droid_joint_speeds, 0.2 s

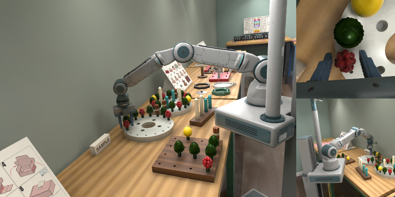R joints -48 67 13 52 -19 61 77, 494 544 61, 9 -3 -100, -25 -97 1, 49. Torso joints 613. Base. Camera -548 968 559, 83 -46 -31, -52 -85 -12

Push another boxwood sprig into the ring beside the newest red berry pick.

[0.00, -0.07, 0.00, 0.02, 0.01, 0.05, -0.01, 0.55, 0.001, 0.000, 0.000, 0.00]
